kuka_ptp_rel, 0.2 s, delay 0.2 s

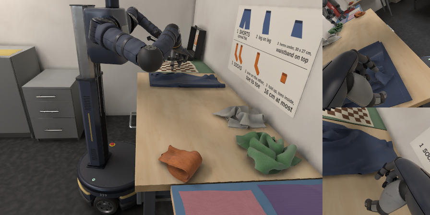R joints 76 43 -74 128 75 -66 27, 402 -29 305, -7 4 -100, 51 86 0, 30, tips 15 15 125, 15 78 125, 6 43 74, -10 40 66, -21 39 59. L joints 51 104 -81 127 138 -53 -82, 248 302 215, -18 -23 -96, -21 96 -19, 28, tips 13 -17 124, 17 -77 126, 6 -43 74, -10 -40 66, -21 -39 59. Torso joints 700. Base. Camera 437 -1190 624, -8 89 -45, 99 11 4

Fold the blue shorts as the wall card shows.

R: GRIP(30.4)
L: PTP_REL {A1 0.60, A2 -4.05, A3 3.51, A4 -0.47, A5 -5.26, A6 -3.41, A7 7.64}
L: GRIP(26.8)
L: SET_thumb({thumb_x 1.4, thumb_y -1.2, thumb_z 0.2})
L: SET_index({index_x -1.2, index_y 0.9, index_z -0.4})
